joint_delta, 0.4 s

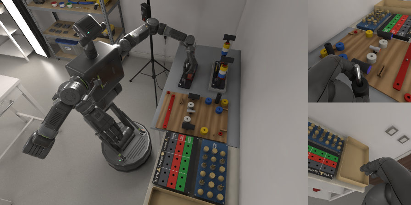R joints 98 64 -48 115 -95 109 -134, 381 -305 450, 0 0 -100, 100 0 0, 96, tips 15 -12 123, 21 106 124, 4 106 125, -13 107 122, -28 104 102. L joints 46 89 -59 81 139 -63 -37, 380 466 170, -19 -48 -86, -92 38 -1, 22, tips 15 -29 124, 24 -64 125, 6 -67 125, -10 -43 56, -22 -42 51. Torso joints 381. Base. Camera 770 -511 1126, -36 50 -79, 84 54 -5

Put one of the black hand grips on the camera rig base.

L443458470459535553415485t502473490i498511497m499517492r500500500l500500500 B500500500
